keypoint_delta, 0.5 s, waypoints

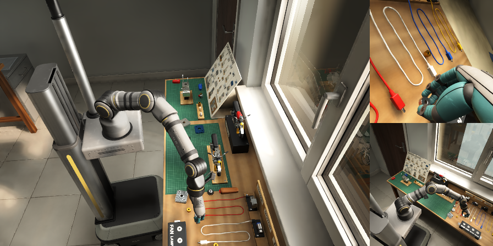R 0 944 484, -18 97 14, 18 18 -97, 11, tips 13 27 104, 20 51 105, 5 50 105. Base. Camera 998, -3 68 73, 100 5 0

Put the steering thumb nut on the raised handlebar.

R562481575423467501438477538t501509498i499494498m500496498 B500500500
